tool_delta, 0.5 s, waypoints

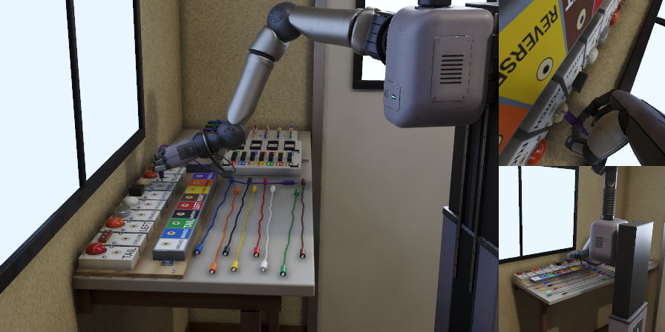R -222 477 1613, -68 47 56, -65 -4 -76, 2, tips 16 28 90, 16 46 92, 5 38 52, -9 36 47. Base. Camera 543, 0 28 96, 100 0 0

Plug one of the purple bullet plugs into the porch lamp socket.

R500503500506484487498t501504498i501496498m500499501r500500500 B500501500
